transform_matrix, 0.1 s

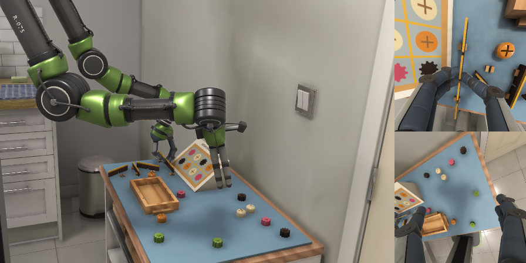R 629 -204 249, 25 23 -94, 0 -97 -24, 126, tips 0 -75 146, 12 74 147, -12 74 147. L 503 304 57, 17 -2 -99, -94 -30 -16, 0, tips 0 7 144, 12 -6 146, -12 -6 146. Base. Camera 441 -1228 683, 11 94 -31, 99 -10 5
right matrix: 0.969 0.003 0.249 0.629 -0.056 -0.971 0.232 -0.204 0.242 -0.239 -0.940 0.249; gripper: 0.126; thumb: 0.000 -0.075 0.146; index: 0.012 0.074 0.147; middle: -0.012 0.074 0.147
left matrix: 0.289 -0.942 0.170 0.503 -0.955 -0.297 -0.022 0.304 0.071 -0.156 -0.985 0.057; gripper: 0.000; thumb: 0.000 0.007 0.144; index: 0.012 -0.006 0.146; middle: -0.012 -0.006 0.146
base: 0.000 0.000 0.000

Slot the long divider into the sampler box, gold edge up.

right matrix: 0.968 0.003 0.250 0.628 -0.057 -0.971 0.233 -0.204 0.243 -0.240 -0.940 0.249
left matrix: 0.283 -0.923 0.261 0.491 -0.955 -0.297 -0.015 0.244 0.091 -0.245 -0.965 0.079; thumb: 0.000 -0.017 0.130; index: 0.012 0.014 0.134; middle: -0.012 0.014 0.134
